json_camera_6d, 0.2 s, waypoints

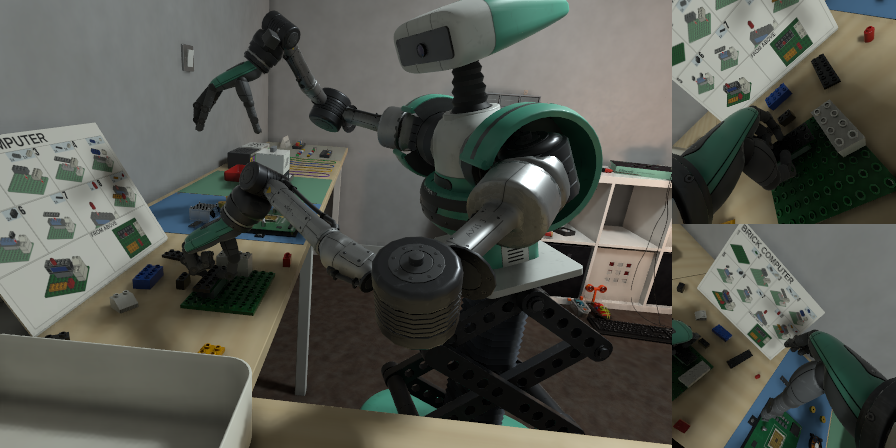R -225 -204 880, -7 95 31, -99 -2 -15, 96, tips 15 -12 123, 21 106 124, 4 106 125, -13 107 122, -28 104 102. L -227 104 765, -5 94 32, 99 9 -9, 8, tips 18 -31 105, 18 -63 106, 6 -45 63, -10 -43 57, -22 -42 51. Base. Camera 379, 6 -95 -31
{"right": {"position": [-0.225, -0.204, 0.880], "rotation": [0.138, 0.321, -0.937, -0.988, -0.018, -0.152], "gripper": 0.096, "thumb": [0.015, -0.012, 0.123], "index": [0.021, 0.106, 0.124], "middle": [0.004, 0.106, 0.125], "ring": [-0.013, 0.107, 0.122], "little": [-0.028, 0.104, 0.102]}, "left": {"position": [-0.227, 0.104, 0.765], "rotation": [0.118, -0.315, 0.942, 0.992, 0.088, -0.094], "gripper": 0.008, "thumb": [0.018, -0.031, 0.105], "index": [0.018, -0.063, 0.106], "middle": [0.006, -0.045, 0.063], "ring": [-0.010, -0.043, 0.057], "little": [-0.022, -0.042, 0.051]}, "base": [0.000, 0.000, 0.000]}

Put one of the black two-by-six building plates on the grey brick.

{"right": {"position": [-0.229, -0.203, 0.880], "rotation": [0.139, 0.321, -0.937, -0.988, -0.015, -0.151], "gripper": 0.096, "thumb": [0.015, -0.012, 0.123], "index": [0.021, 0.106, 0.124], "middle": [0.004, 0.106, 0.125], "ring": [-0.013, 0.107, 0.122], "little": [-0.028, 0.104, 0.102]}, "left": {"position": [-0.227, 0.108, 0.766], "rotation": [0.118, -0.309, 0.944, 0.988, 0.132, -0.080], "gripper": 0.000, "thumb": [0.018, -0.039, 0.103], "index": [0.019, -0.055, 0.104], "middle": [0.006, -0.044, 0.064], "ring": [-0.010, -0.043, 0.056], "little": [-0.022, -0.042, 0.050]}, "base": [0.001, 0.000, -0.001]}
